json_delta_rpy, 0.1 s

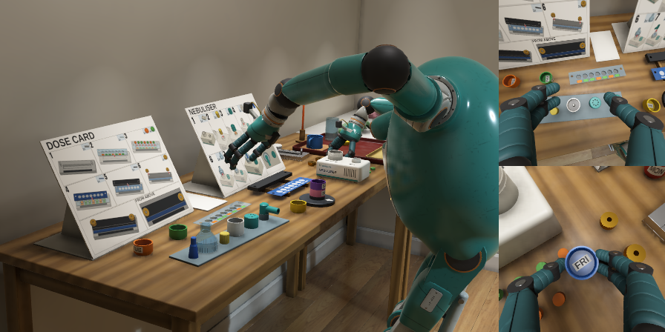R 409 -462 26, 33 41 -85, 79 -61 1, 40, tips 0 -30 145, 12 27 146, -12 28 146. L 451 342 203, 58 -21 -79, -34 -94 0, 65, tips 0 42 146, 12 -40 147, -12 -40 147. Base. Camera -159 1811 602, 36 -90 -25, -92 -38 3

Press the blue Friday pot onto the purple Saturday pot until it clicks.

{"right": {"grip": 0.18, "thumb": {"thumb_x": 0.0, "thumb_y": 4.3, "thumb_z": -2.4}, "index": {"index_x": 0.0, "index_y": -3.6, "index_z": -1.3}, "middle": {"middle_x": 0.0, "middle_y": -3.6, "middle_z": -1.3}}}
